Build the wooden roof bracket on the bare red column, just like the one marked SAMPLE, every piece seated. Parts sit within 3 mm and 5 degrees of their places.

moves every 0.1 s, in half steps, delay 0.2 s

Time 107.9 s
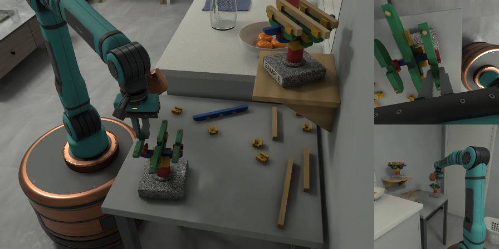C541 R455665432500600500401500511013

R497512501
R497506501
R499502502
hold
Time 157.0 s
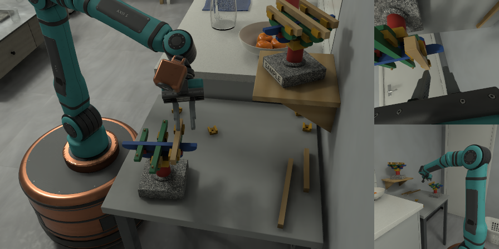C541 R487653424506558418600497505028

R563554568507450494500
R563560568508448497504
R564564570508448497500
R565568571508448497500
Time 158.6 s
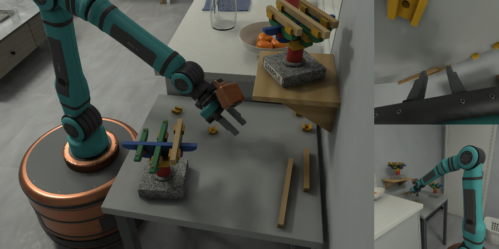C541 R528689463569563464553490584040

R560528543496480498500
R566524539494480498500
R578522537494482498500
R586516534494482498500
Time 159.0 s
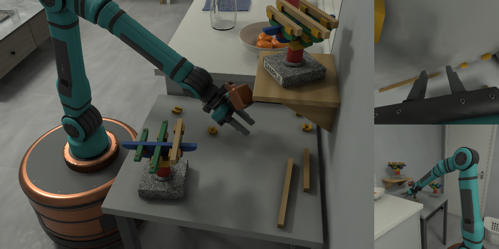C541 R538696471573562472542492591040

R588512528494484500500
R588504524494486500500
R587500520494488500500
R585496514494490500500
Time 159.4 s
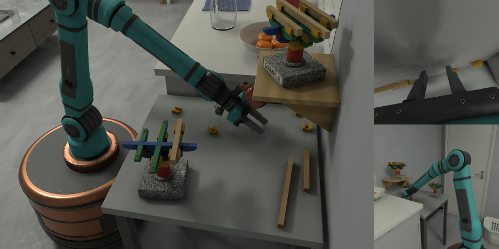C541 R550699475576561476534494594040

R584496512494492500500
R581498508494494500500
R571500502496496500500
R555502499
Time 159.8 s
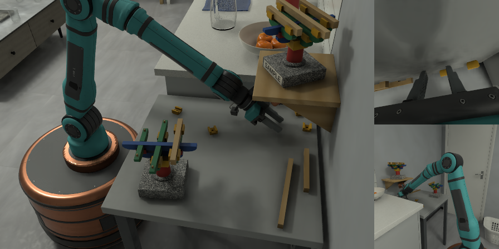C541 R566699477577560479527498596040

R533500499
hold
hold
hold
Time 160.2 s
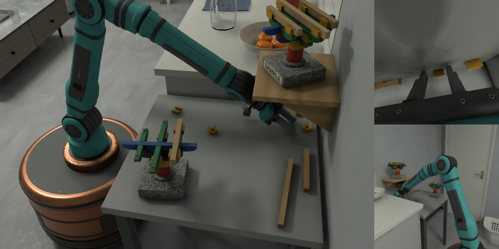C541 R575700477577560479526500596040

hold
R512498498
R524498495
R536498491
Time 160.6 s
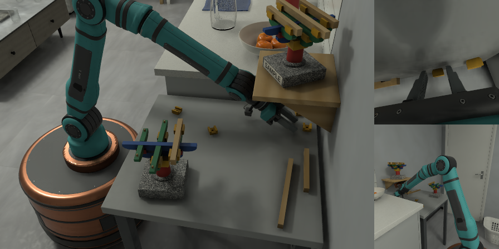C541 R575700477577560479526500596040

R541500491
R538496492
R533498494
R524498495
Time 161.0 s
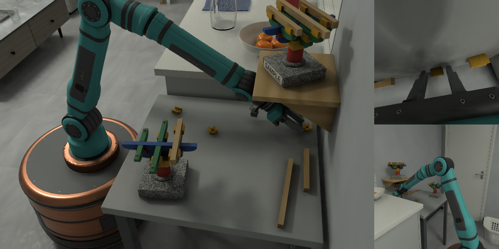C541 R582700475577560479526500597040

R514496497
R507496499
hold
hold
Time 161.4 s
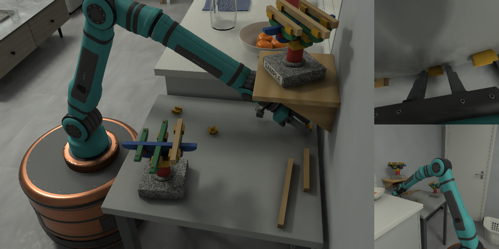C541 R585700475577560479526500596040

R499498502498500499460
hold
hold
hold
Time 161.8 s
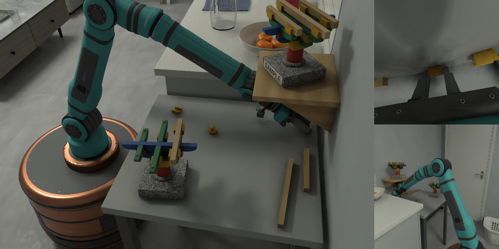C541 R585700475577560479526500597027

R497496501
R495494502
R488490502
R475486507
R463482510
R466484509
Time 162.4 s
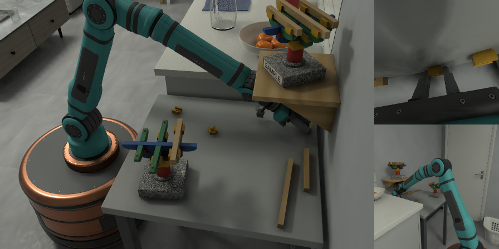C541 R585700475577560479526500596027

R478490506
hold
hold
hold
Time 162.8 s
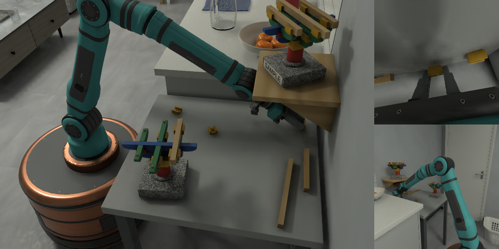C541 R580698476577560479526500596027

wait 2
R481498505
R465498507
R449498509501500498500
R445498507
